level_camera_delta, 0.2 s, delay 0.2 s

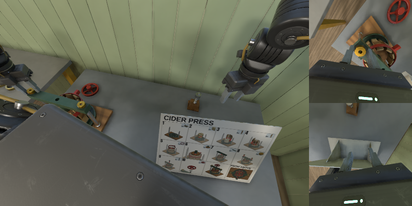R 282 390 292, 0 100 0, 98 0 18, 46. L -556 450 382, 0 100 0, 96 0 28, 39. Base. Camera 682, 0 82 57, 100 0 0

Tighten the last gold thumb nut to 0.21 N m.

R500500500 L500500499500500500461 B500500500
